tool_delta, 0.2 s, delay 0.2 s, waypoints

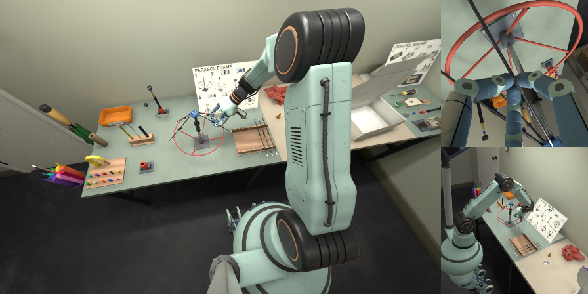R -27 600 453, -58 79 -19, -53 -55 -64, 4, tips 0 -10 145, 9 6 146, -8 3 145. Base. Camera 774, 0 89 46, 100 0 0

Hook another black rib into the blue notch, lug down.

R500500501501501499508t500496500i503501500m497501500 B500501500
